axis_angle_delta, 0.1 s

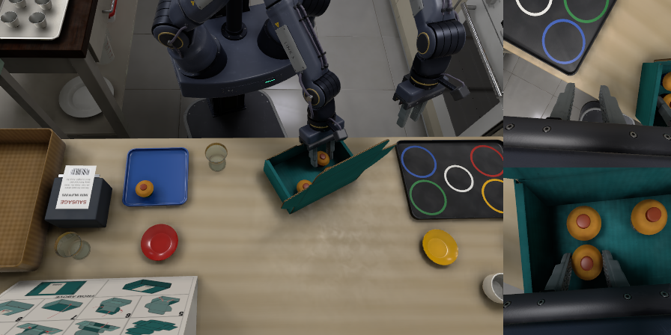R 522 81 34, 40 6 -91, 16 -99 0, 41. L 531 291 153, 26 4 -97, 14 -99 0, 34. Base. Camera 834 -274 875, -37 17 -91, 32 94 5

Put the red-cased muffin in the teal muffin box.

right position: 0.1 0.0 -0.6; rotation: -0.15 0.13 0.98 0.5; gripper: 5.9
left position: 0.0 0.0 0.0
base: 0.0 0.0 0.0
